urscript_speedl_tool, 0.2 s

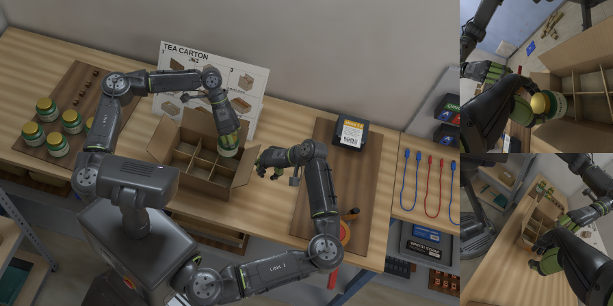R 215 1337 735, 0 100 0, -92 0 39, 18, tips 15 30 125, 21 63 125, 4 63 125, -12 64 121, -28 66 109. L 87 1361 893, 27 96 8, -24 -1 97, 47, tips 16 -16 125, 24 -77 125, 7 -79 126, -10 -42 56, -22 -41 51. Base. Camera 1582, 6 85 52, 100 -7 0

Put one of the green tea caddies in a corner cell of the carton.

speedl(in_tool([0.001, -0.006, 0.001, 0.00, 0.00, 0.00]), a=5) # right
rq_move(208) # right
set_thumb([0.000, 0.000, 0.000]) # right
set_index([0.000, 0.000, 0.000]) # right
set_middle([0.000, 0.000, 0.000]) # right
set_ring([0.000, 0.000, 0.000]) # right
set_little([0.000, 0.000, 0.000]) # right
speedl(in_tool([-0.018, -0.033, 0.115, 0.00, 0.00, 0.00]), a=5) # left
rq_move(169) # left
set_thumb([0.000, 0.000, 0.000]) # left
set_index([0.000, 0.000, 0.000]) # left
set_middle([0.000, 0.000, 0.000]) # left
set_ring([0.000, 0.000, 0.000]) # left
set_little([0.000, 0.000, 0.000]) # left
set_base([0.000, 0.000, 0.00])
